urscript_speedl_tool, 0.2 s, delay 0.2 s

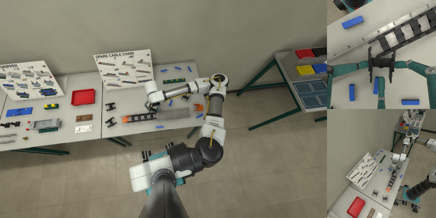R -70 1013 403, 0 100 0, -66 0 75, 44, tips 0 -36 199, 29 19 200, -14 8 196. Base. Camera 1095, 0 93 36, 100 0 0

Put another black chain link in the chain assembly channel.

speedl(in_tool([-0.052, -0.061, 0.032, 0.00, -0.02, 1.49]), a=5)
rq_move(213)
set_thumb([0.000, 0.000, 0.000])
set_index([0.000, 0.000, 0.000])
set_middle([0.000, 0.000, 0.000])
set_base([0.000, 0.000, 0.00])
